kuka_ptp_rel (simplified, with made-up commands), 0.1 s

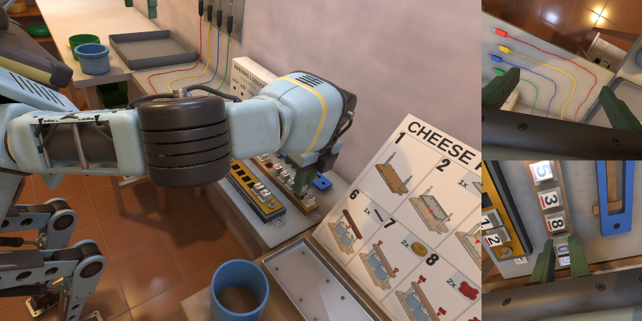R joints -8 119 30 76 115 -79 103, 535 -553 49, 0 1 -100, 98 -20 0, 19. L joints 161 11 -89 72 -58 107 -114, 498 32 288, 0 0 -100, 0 100 0, 110. Torso joints 260. Base. Camera 71 -757 506, 58 50 -64, 71 -70 10

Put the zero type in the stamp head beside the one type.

R: PTP_REL {A1 3.04, A2 -0.54, A3 -0.36, A4 2.85, A5 -0.51, A6 -1.56, A7 2.18}
R: GRIP(0.0)
